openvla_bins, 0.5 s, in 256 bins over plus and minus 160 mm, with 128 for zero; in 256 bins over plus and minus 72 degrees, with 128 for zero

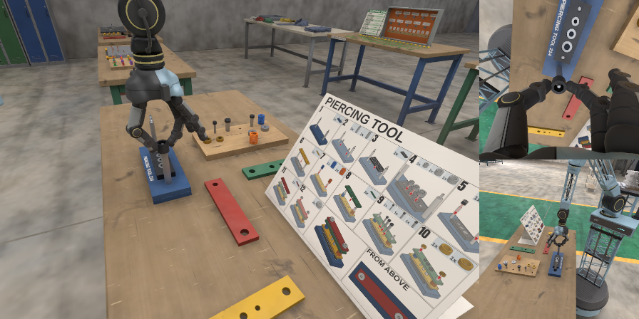R -189 -45 652, -2 84 54, 77 -33 54, 23, tips 0 -25 176, 30 98 175, 0 21 178, -30 98 175. Base. Camera 471, 1 -84 -54

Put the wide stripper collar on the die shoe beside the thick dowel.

127 148 141 128 128 128 14 128 128 128 128 128 128 128 128 128 128 128 128 128 128 128
